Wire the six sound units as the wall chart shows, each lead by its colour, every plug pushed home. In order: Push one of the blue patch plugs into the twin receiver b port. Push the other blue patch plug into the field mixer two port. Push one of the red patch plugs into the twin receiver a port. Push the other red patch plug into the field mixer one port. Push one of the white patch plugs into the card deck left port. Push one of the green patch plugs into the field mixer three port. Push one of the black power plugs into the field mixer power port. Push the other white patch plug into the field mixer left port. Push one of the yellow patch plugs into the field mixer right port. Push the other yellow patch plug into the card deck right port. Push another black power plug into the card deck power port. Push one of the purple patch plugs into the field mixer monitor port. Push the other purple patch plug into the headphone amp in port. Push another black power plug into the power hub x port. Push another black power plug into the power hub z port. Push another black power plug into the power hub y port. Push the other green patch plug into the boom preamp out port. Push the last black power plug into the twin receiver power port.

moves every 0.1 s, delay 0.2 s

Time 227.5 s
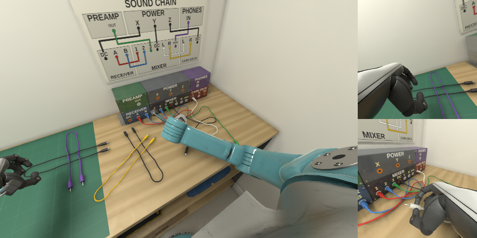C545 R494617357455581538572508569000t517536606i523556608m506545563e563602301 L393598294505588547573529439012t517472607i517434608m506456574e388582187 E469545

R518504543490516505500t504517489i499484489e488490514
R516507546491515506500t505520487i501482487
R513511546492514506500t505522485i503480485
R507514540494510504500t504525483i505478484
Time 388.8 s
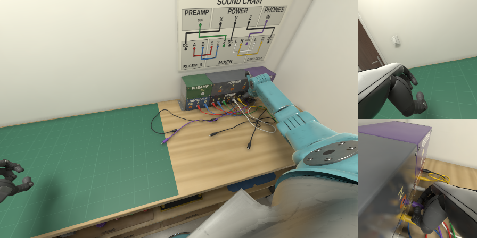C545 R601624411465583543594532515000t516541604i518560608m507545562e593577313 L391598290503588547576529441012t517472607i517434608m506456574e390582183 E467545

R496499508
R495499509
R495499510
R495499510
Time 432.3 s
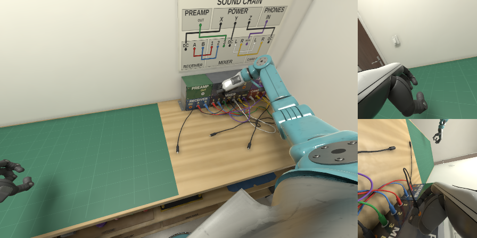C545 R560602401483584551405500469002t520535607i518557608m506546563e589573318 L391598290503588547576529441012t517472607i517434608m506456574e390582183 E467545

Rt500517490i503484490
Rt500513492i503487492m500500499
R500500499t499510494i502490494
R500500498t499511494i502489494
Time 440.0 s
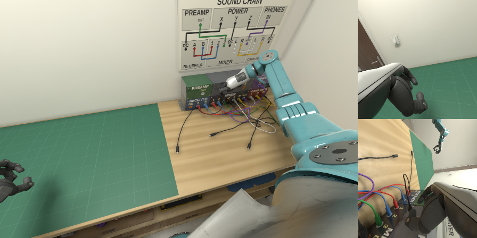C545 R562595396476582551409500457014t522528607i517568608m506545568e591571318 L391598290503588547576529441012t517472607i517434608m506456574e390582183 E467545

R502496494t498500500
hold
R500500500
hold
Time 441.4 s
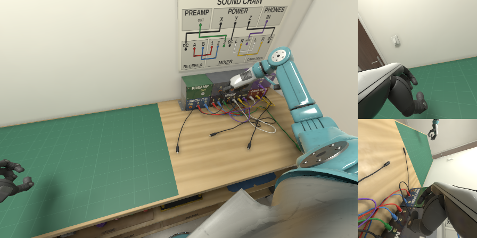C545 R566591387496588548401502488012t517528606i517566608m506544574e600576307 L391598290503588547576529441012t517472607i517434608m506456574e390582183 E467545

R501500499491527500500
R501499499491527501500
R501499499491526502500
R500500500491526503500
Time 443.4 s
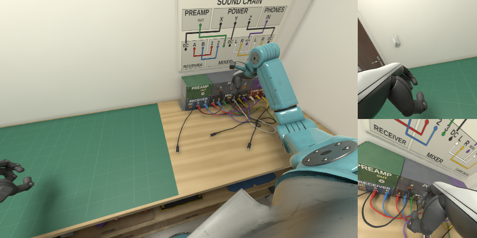C545 R566592385480597489525516595012t517528606i517566608m506544574e592581311 L391598290503588547576529441012t517472607i517434608m506456574e390582183 E467545

R499501502503527508500
R499501502504526508500
R499502502504526507500
R499502503505527507500
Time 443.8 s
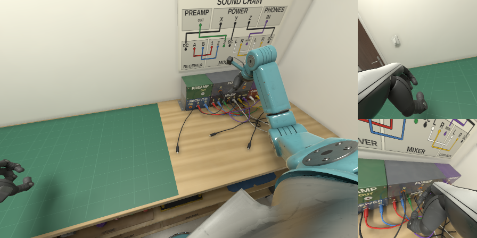C545 R565592386466594503558519579012t517528606i517566608m506544574e587586310 L391598290503588547576529441012t517472607i517434608m506456574e390582183 E467545

R499502503506527506500
R499502502507526506500
R498503502507525505500
R498503503506522504500
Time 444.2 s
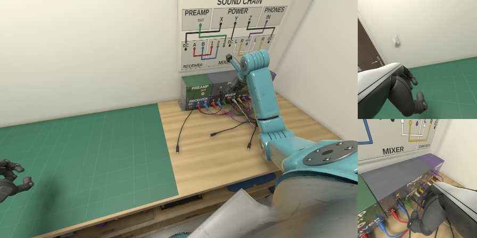C545 R565593388461589525583522552012t517528606i517566608m506544574e580591309 L391598290503588547576529441012t517472607i517434608m506456574e390582183 E467545

R498502503505517503500
R499503502503511502500
R499504502501506500500
R500504502501503500500
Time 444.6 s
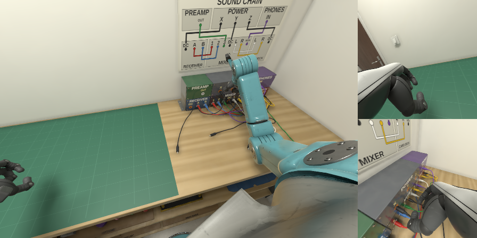C545 R565593390466584543593524527012t517528606i517566608m506544574e574594309 L391598290503588547576529441012t517472607i517434608m506456574e390582183 E467545

hold
R500501500500500500500
hold
hold
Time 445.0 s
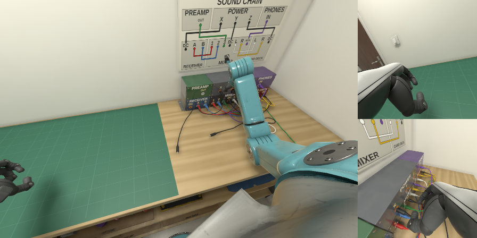C545 R564595391469582548595524520012t517528606i517566608m506544574e572595308 L391598290503588547576529441012t517472607i517434608m506456574e390582183 E467545

hold
R495506508t500501500i500499500
R490512514t500505498i501495498m500500499
R490513515t500502499i500498499m500500501
R493512512t501506498i501495498m500500498
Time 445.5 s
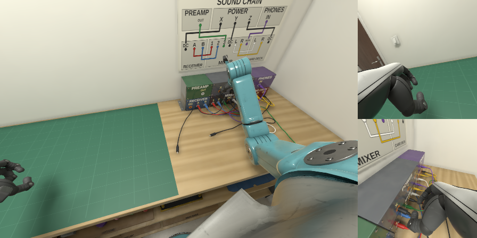C545 R563597393469582548595524520011t517529606i517565607m506544574e571595309 L391598290503588547576529441012t517472607i517434608m506456574e390582183 E467545

R495510509500500500500t500499501i500501501m500500501
R496509507
R497507506
R498505504
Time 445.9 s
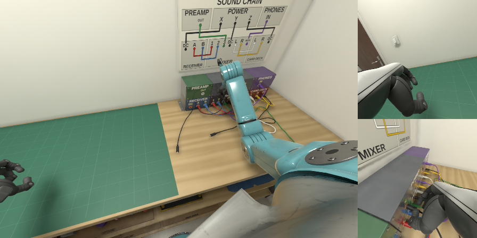C545 R560601398469582547595524520006t518532605i518562607m506543573e568595310 L391598290503588547576529441012t517472607i517434608m506456574e390582183 E467545

R498503503
R499502502
hold
hold
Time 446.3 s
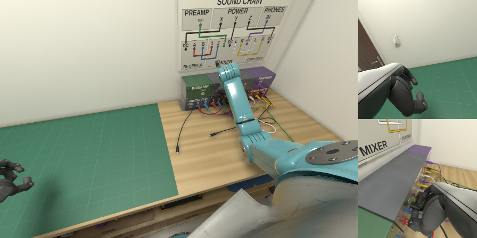C545 R559603400469582547595524520009t517530606i518564607m506544574e567595311 L391598290503588547576529441012t517472607i517434608m506456574e390582183 E467545

Rt500502500i500498500
Rt500505500i500496500
Ri500496500
Ri500496500
Ri500495500
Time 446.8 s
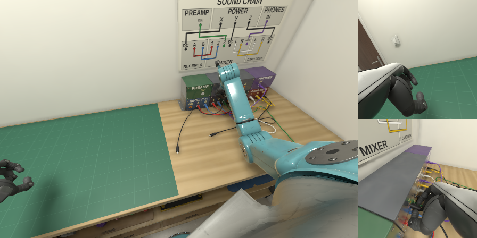C545 R559604400469582548595524520006t518532606i518562607m506544574e567595311 L391598290503588547576529441012t517472607i517434608m506456574e390582183 E467545

Rt500496500i500498500
Rt501508495i502491495m500500498
Rt503519488i504482487m500500497
Rt504526482i506477481m500500497
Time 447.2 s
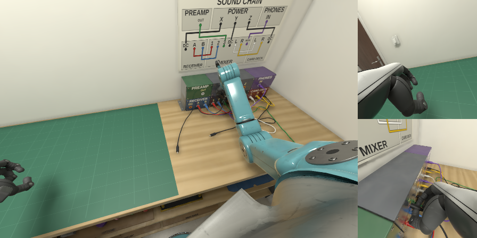C545 R559604400469582548595524520002t517534606i518559608m506544574e567595311 L391598290503588547576529441012t517472607i517434608m506456574e390582183 E467545

Rm500500497
Rt504525483i506476481m500500497
Rt503521486i505478484m500500497
Rt503517489i505481487m500500497
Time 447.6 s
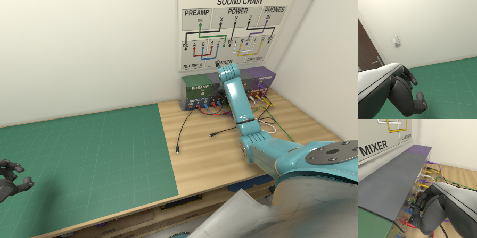C545 R559604400469582548595524520000t518536605i518558607m506544571e567595311 L391598290503588547576529441012t517472607i517434608m506456574e390582183 E467545

Rt502514492i503484490m500500497
Rt502511493i503486491m500500497
Rm500500497
Rt502513492i503485490m500500497
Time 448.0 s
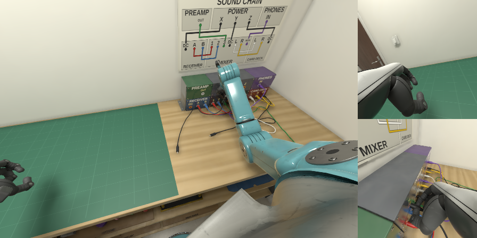C545 R559604400469582548595524520000t517537606i518558608m507544567e567595311 L391598290503588547576529441012t517472607i517434608m506456574e390582183 E467545

Rt502511493i503486491m500501498
R499500501500501500500
R498499501499502500500m500501499
R497498502499502500500t502513493i503486491
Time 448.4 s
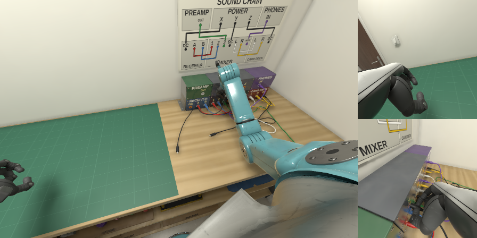C545 R559604400469582548595524520000t518536606i518558608m507544563e567595311 L391598290503588547576529441012t517472607i517434608m506456574e390582183 E467545

R497498504t502516491i504483489
R496499505500501499500t503519488i505481486
R496499506500502499500t504521487i505478484
R496499507500502500500t505523484i506476481
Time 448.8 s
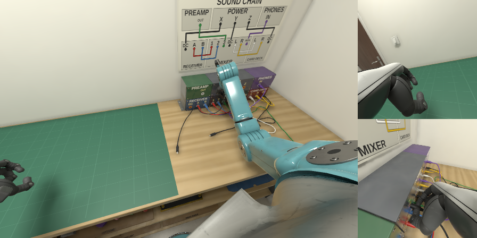C545 R559603400470583547595525517000t517536605i518558608m507545562e566594312 L391598290503588547576529441012t517472607i517434608m506456574e390582183 E467545

R496499507t505525481i507474478
Rt505525482
hold
R498499505501499500500t505525481i506474479
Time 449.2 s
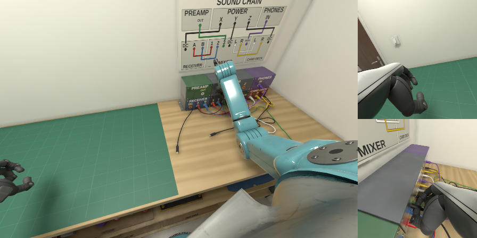C545 R558603401472584547596524514000t516537605i518558608m507545562e564593314 L391598290503588548576529441012t517472607i517434608m506456574e390582183 E467545

R499500502501498500500
R500500500501497500500
hold
hold
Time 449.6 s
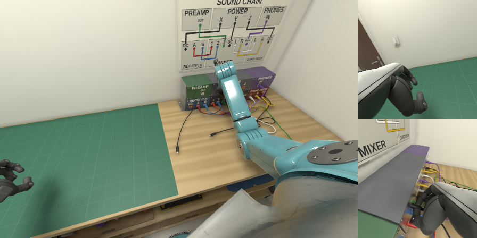C545 R559603401472583548596524515000t516537605i518558608m507545562e565594313 L391598290503588548576529441012t517472607i517434608m506456574e390582183 E467545

hold
Rt504520487i505479485
Rt501507496i501492496
R500498499t500499500i500500501
R501495496i501500500
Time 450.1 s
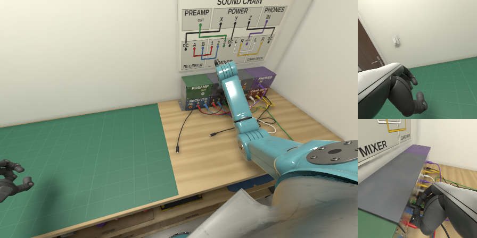C545 R559603401471583548596524516000t516537605i518558608m507545562e565594312 L391598290503588547576529441012t517472607i517434608m506456574e390582183 E467545

R504490491t500499500i500501500
R506486486t500498500i500501499
R509482481t500495500i499505499m500500501
R510482478t500492501i499507499m500499505e513501495
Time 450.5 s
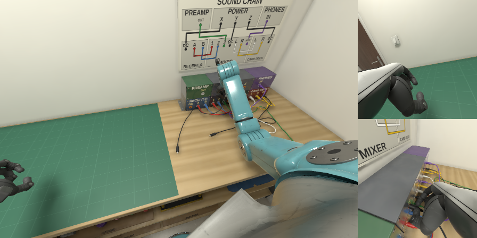C545 R560601399471583548596524517001t517536605i519559609m507545562e566594312 L391598290503588547576529441012t517472607i517434608m506456574e390582183 E467545

R507488479500499500500m500498507
R505496482500497500500t501496501m500498508
R502500483500492499500t501499500m500500506
R500502482501486498500m500501504
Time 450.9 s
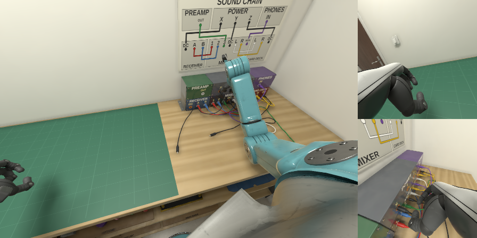C545 R563594390471583548596524517011t516529606i518565608m507544567e571595309 L391598290503588547576529441012t517472607i517434608m506456574e390582183 E467545

R499503481502480498500
R498505480502475498500m500500502
R497507480502474498500i500499500
R496507481503474498500
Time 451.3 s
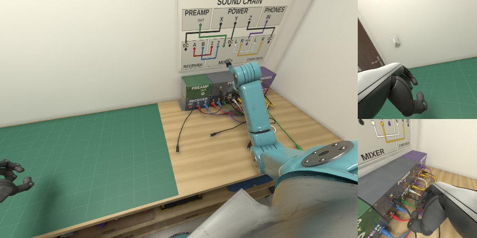C545 R563595382463583543591521536012t517528606i517566608m507544573e576599301 L391598290503588547576529441012t517472607i517434608m506456574e390582183 E467545

R495507482504474498500e519505472
R495508483504474499500
R495509484503474500500
R494510485503473500500
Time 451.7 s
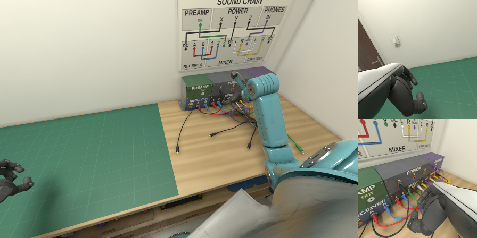C545 R561598373452582530570516569011t517528606i517566608m507543574e584603289 L391598290503588547576529441012t517472607i517434608m506456574e390582183 E467545

R494510486504473500500
R494510486504474501500
R493510486504474501500
R493511487503474501500
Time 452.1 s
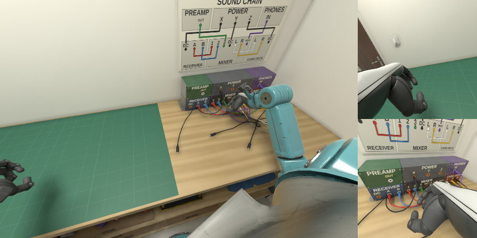C545 R558602366444582513537511592011t517528606i517566608m507543574e590603279 L391598290503588547576529441012t517472607i517434608m506456574e390582183 E467545

R493512487503474501500
R493513487503473502500
R492514487503473503500
R492515488503475503500
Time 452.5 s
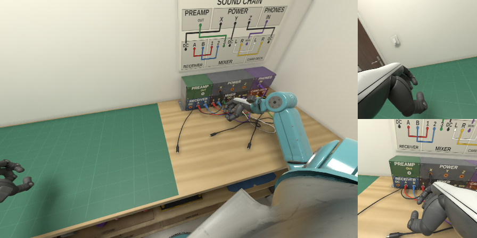C545 R555606360441581497504507600011t517528606i517566608m507543574e594602275 L391598290503588547576529441012t517472607i517434608m506456574e390582183 E467545

R493515490503479502500
R494513492502484501500
R496513494500491501500
R497512496
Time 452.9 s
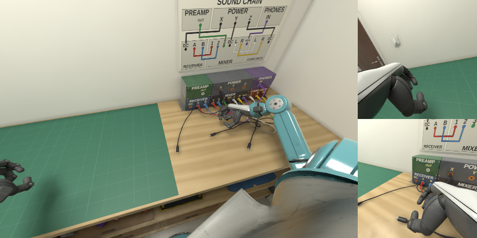C545 R551613354443579477463501593011t517528606i517566608m507543574e596600276 L391598290503588547576529441012t517472607i517434608m506456574e390582183 E467545

R499509497500499500500
R500504499
R500501500
hold
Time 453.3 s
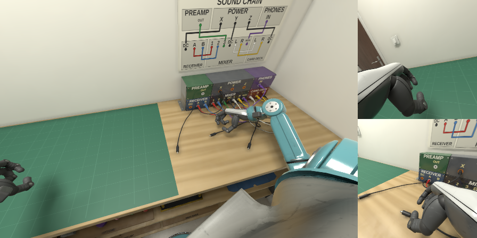C545 R550617352445579472456500590011t517528606i517566608m507543574e595601276 L391598290503588547576529441012t517472607i517434608m506456574e390582183 E467545

hold
R494501497500501500500
R488503494
R485507491500502500500
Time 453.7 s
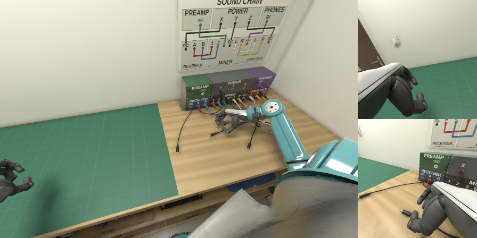C545 R550618352445579473456500590011t517528606i517566608m507543574e595601276 L391598290503588547576529441012t517472607i517434608m506456574e390582183 E467545

R485512491500503500500
R490514494
R496514498500501500500
R500513500e493505496
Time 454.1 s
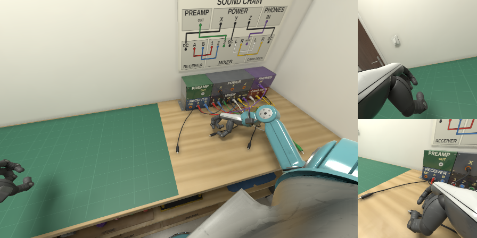C545 R544622348444579474458500591011t517528606i517566608m507543574e593604272 L391598290503588547576529441012t517472607i517434608m506456574e390582183 E467545

R501513500
R501510500
R501507500
R500505501
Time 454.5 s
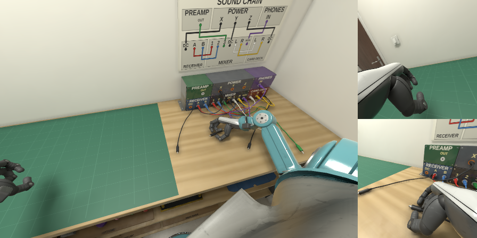C545 R543627348444579475459500591011t517528606i517566608m507543574e590605269 L391598290503588547576529441012t517472607i517434608m506456574e390582183 E467545

R500504500
R500504500i500501500
hold
Rt500502500i500498500
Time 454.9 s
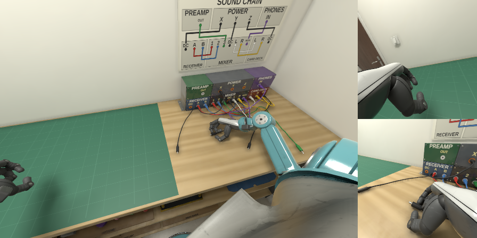C545 R544628348444579475459500591011t518528606i518565608m507543574e590606269 L391598290503588547576529441012t517472607i517434608m506456574e390582183 E467545

Rt500505500i500496500
hold
Ri500496500
Ri500496501
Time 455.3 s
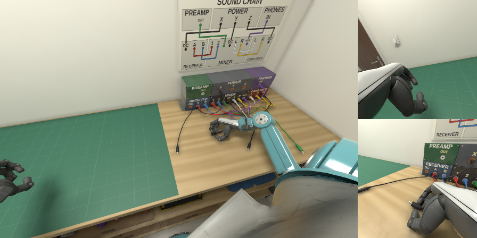C545 R544628348444579475459500591007t518531606i518563607m507543574e590606269 L391598290503588547576529441012t517472607i517434608m506456574e390582183 E467545

Rt499502501i500496501
Rt499502500i500501500
Rt500503500i500502500
Rt500503498i501495498
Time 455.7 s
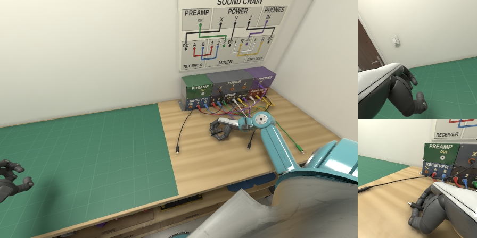C545 R544628349444579475459499591003t518534606i518560608m507543574e590606269 L391598290503588547576529441012t517472607i517434608m506456574e390582183 E467545

Rt501514492i503484492m500500498
Rt502523484i505476484m500500497
Rt503525482i505476482m500500497
Rt503526482m500500497
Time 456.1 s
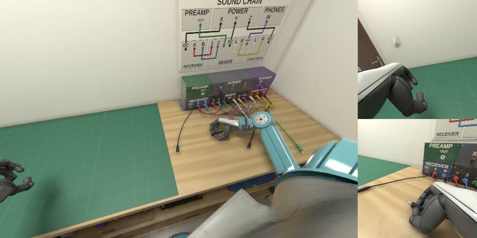C545 R544629348444579475459500591000t519536605i519558606m507543573e590606269 L391598290503588547576529441012t517472607i517434608m506456574e390582183 E467545

R500499499m500500497
R500495499i505476483m500500497
R500489500t503523483i505477483m500500497
R499485500t503520486i504479486m500500497
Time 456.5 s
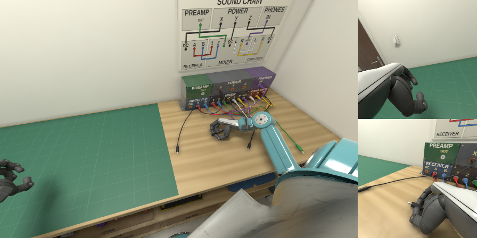C545 R544628348444579475459500591000t518537605i519557606m507543568e590606269 L391598290503588547576529441012t517472607i517434608m506456574e390582183 E467545

R499483500t503517489i504482489m500500497
R500483500t502513492i503486492m500500497
R501490501t501511494i502488493m500500497
R500497500m500501498
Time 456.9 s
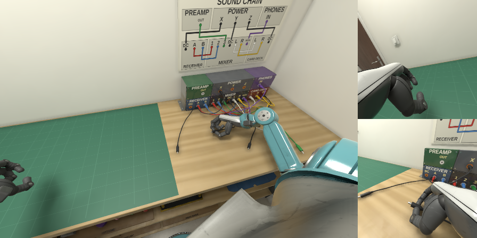C545 R543622348444579475459500591000t518537605i519557607m507544564e591605270 L391598290503588547576529441012t517472607i517434608m506456574e390582183 E467545

R500500500
hold
R500500500
Rt505512494
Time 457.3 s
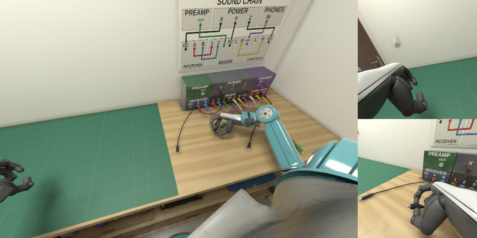C545 R544620348444579475459500591000t516537605i526555607m507544562e592604271 L391598290503588547576529441012t517472607i517434608m506456574e390582183 E467545

hold
hold
Rt505512493i495489493
hold
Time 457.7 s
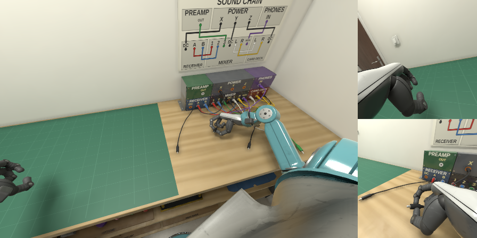C545 R544620348444579475459500591000t516537605i526555607m507544562e592604271 L391598290503588547576529441012t517472607i517434608m506456574e390582183 E467545

hold
Rt504512493i502489493
hold
hold
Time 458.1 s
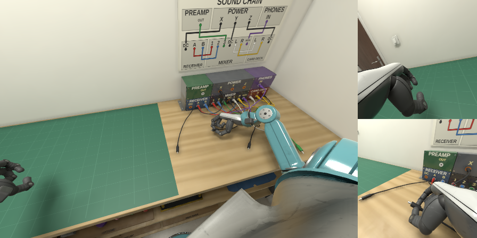C545 R544620348444579475459500591000t520536605i519557607m507544562e592604271 L391598290503588547576529441012t517472607i517434608m506456574e390582183 E467545

Rt501512494i499487492
hold
hold
Ri501488493
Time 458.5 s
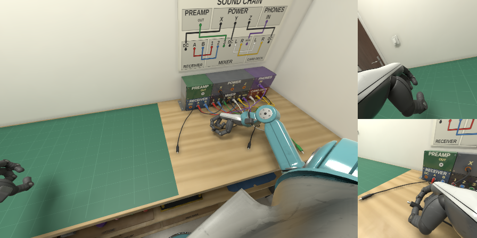C545 R544620348444579475459500591000t521536605i521557607m507544562e592604271 L391598290503588547576529441012t517472607i517434608m506456574e390582183 E467545

hold
hold
Ri496487491
hold
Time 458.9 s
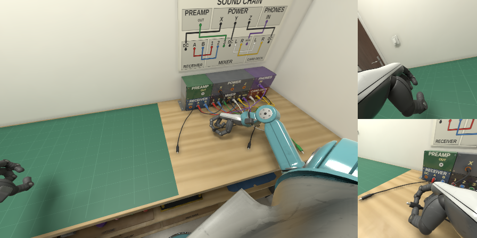C545 R544620348444579475459500591000t520536605i526556607m507544562e592604271 L391598290503588547576529441012t517472607i517434608m506456574e390582183 E467545

hold
Rt503512494i501488493
Ri502489494
hold
